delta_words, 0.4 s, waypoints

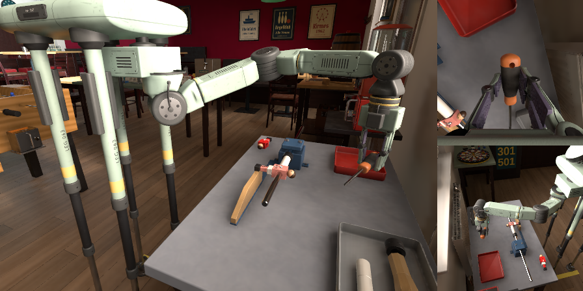R 411 283 607, 1 100 -1, 66 -1 -75, 32. Base. Camera 1177, 0 36 93, 100 1 0

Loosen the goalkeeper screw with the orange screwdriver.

R left 26 up 14 away 4 cw 36 close 32
